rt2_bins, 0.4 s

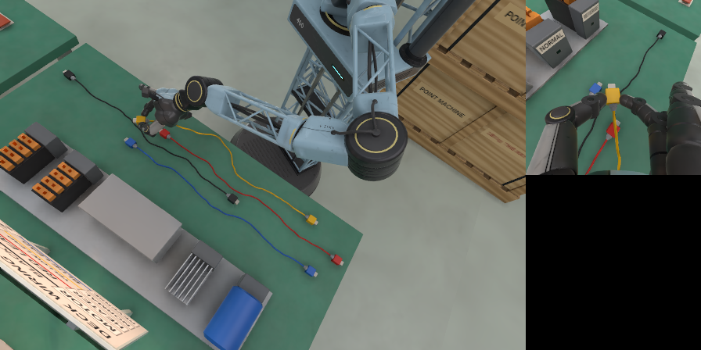R 686 -85 962, 54 -42 -73, -54 -84 8, 20, tips 0 -23 175, 30 105 172, 0 20 177, -30 100 175. Base. Camera 787 493 1825, -37 -25 -90, -84 50 21

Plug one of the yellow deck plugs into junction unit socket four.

0 140 168 122 130 128 185 247 128 128 128 128 128 128 128 128 128 128 128 128 128 128 128
